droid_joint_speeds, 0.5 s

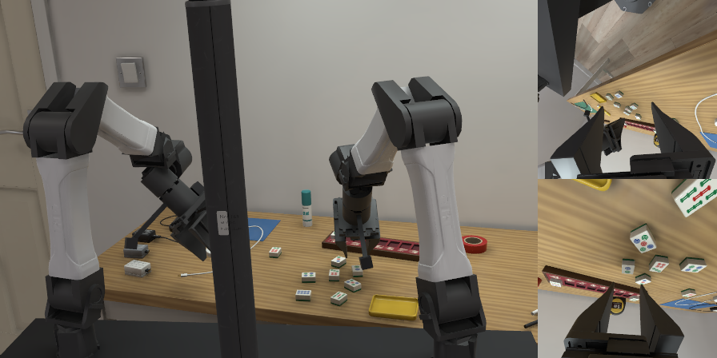R joints 24 18 117 9 101 15, 457 -148 56, 60 5 -80, -9 100 0, 41. L joints 13 6 119 41 51 -24, 329 142 114, 5 -66 -75, 68 57 -46, 75. Camera -769 -184 634, 94 16 -31, 15 -99 -6

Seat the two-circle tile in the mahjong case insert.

[-0.01, 0.02, 0.05, -0.09, -0.03, -0.04, 0.46, 0.00, 0.00, 0.00, 0.00, 0.00, 0.00, 0.00]
